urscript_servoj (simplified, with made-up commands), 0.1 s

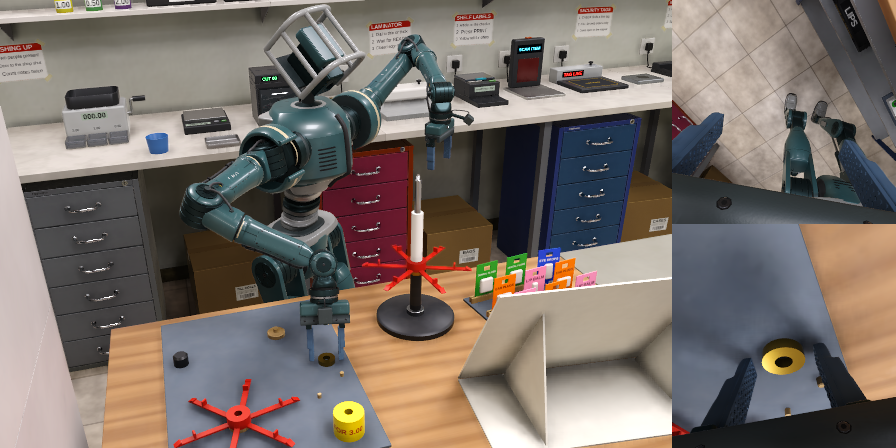R joints 102 84 -128 110 -123 64 93, 394 -497 25, 21 -32 -92, 82 58 -1, 55. L joints -20 127 31 129 -59 74 -129, 328 257 244, 0 0 -100, 0 -100 0, 110. Torso joints 489. Base. Camera 1074 -1483 907, -49 76 -42, 85 53 -3
right: servoj([1.7800, 1.4647, -2.2396, 1.9127, -2.1534, 1.1238, 1.6178])
right: rq_move(127)
left: servoj([-0.3418, 2.2084, 0.5411, 2.2556, -1.0249, 1.2920, -2.2537])
left: rq_move(0)
set_torso([0.489])
set_base([0.000, 0.000, 0.0000])

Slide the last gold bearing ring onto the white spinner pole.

right: rq_move(219)
set_base([0.000, 0.000, -0.0002])
